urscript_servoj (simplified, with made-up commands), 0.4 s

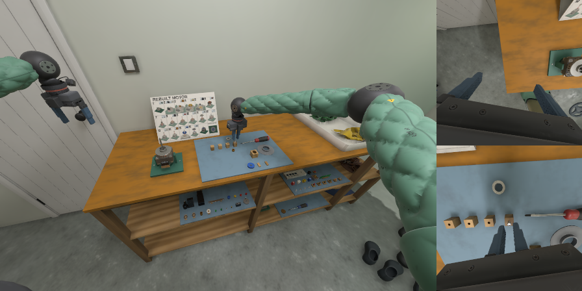R joints 97 23 -112 81 -80 72 -153, 893 -43 928, 0 0 -100, 48 -88 0, 17. L joints 130 82 -121 102 97 -97 19, 656 651 1149, 0 0 -100, 0 -100 0, 110. Torso joints 689. Camera 149 12 1460, 78 6 -63, 7 -100 0
right: servoj([1.6952, 0.3963, -1.9529, 1.4067, -1.3977, 1.2523, -2.6782])
right: rq_move(215)
left: servoj([2.2706, 1.4284, -2.1083, 1.7796, 1.6881, -1.6985, 0.3329])
left: rq_move(0)
set_torso([0.689])

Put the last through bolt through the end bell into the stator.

right: servoj([1.6749, 0.3925, -1.9578, 1.3992, -1.4117, 1.2376, -2.6777])
